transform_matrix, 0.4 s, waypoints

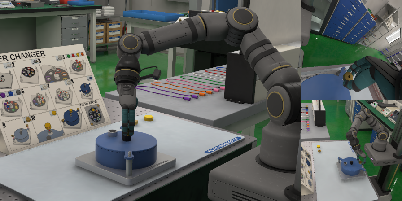R 367 267 139, 1 -1 -100, -60 80 -1, 19, tips 13 22 105, 20 55 105, 5 54 105. Base. Camera -423 1173 537, 60 -76 -26, -77 -63 4
matrix: -0.798 -0.603 0.011 0.367 -0.603 0.798 -0.007 0.267 -0.004 -0.012 -1.000 0.139; gripper: 0.019; thumb: 0.013 0.022 0.105; index: 0.020 0.055 0.105; middle: 0.005 0.054 0.105
base: 0.000 0.000 0.000

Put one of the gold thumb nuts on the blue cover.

matrix: -0.584 -0.812 0.009 0.336 -0.812 0.584 -0.004 0.299 -0.002 -0.009 -1.000 0.118; gripper: 0.005; thumb: 0.013 0.034 0.102; index: 0.019 0.048 0.104; middle: 0.005 0.049 0.103
